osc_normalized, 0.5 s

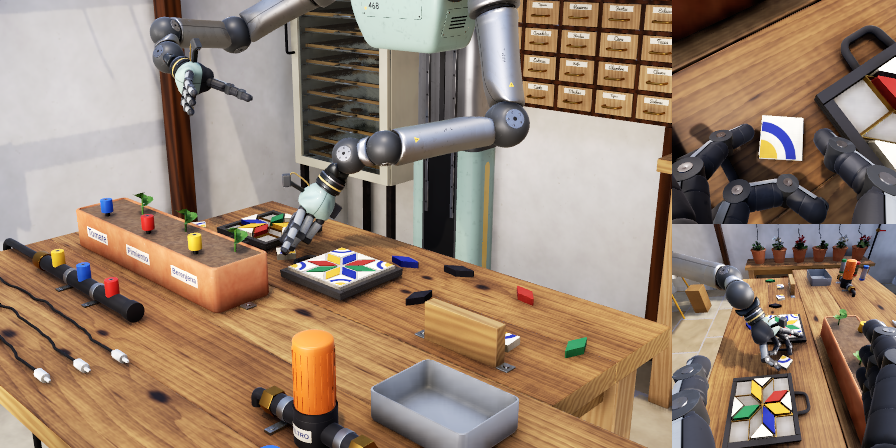R 552 -142 316, 6 95 -31, 100 -4 7, 126, tips 0 -75 145, 23 74 147, 0 74 147, -23 74 147. L 563 96 32, 49 -35 -80, -58 -81 0, 52, tips 0 36 145, 23 -103 128, 0 -34 147, -23 22 98. Base. Camera 1635 1422 646, -64 -70 -32, -73 68 -2

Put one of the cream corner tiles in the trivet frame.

[0.000, 0.000, 0.000, 0.000, 0.000, 0.000, -1.00, 0.000, 0.000, 0.000, 0.000, 0.000, 0.000, 0.000, 0.000, 0.000, 0.000, 0.000, 0.000, -0.003, -0.002, -0.067, 0.000, 0.000, 0.000, 0.17, 0.000, 0.000, 0.000, 0.000, 0.000, 0.000, 0.000, 0.000, 0.000, 0.000, 0.000, 0.000, 0.000, 0.000, 0.000]
